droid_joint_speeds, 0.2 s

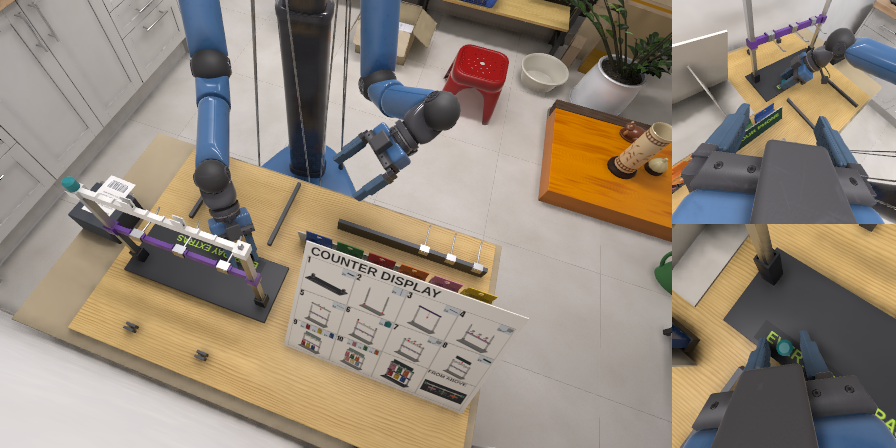R joints -18 23 68 12 -57 -21, 653 13 893, 47 34 -81, 58 -81 1, 44. L joints 28 9 118 59 -106 -56, 508 238 1112, 46 -69 -56, -83 -55 0, 94. Torso joints 762. Base. Camera 985 257 1763, -48 -4 -88, -18 98 5

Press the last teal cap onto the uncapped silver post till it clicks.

[0.00, -0.01, 0.00, 0.00, 0.01, 0.00, 0.96, 0.00, 0.00, 0.00, 0.00, 0.00, 0.00, 0.00, 0.000, 0.000, 0.000, 0.00]
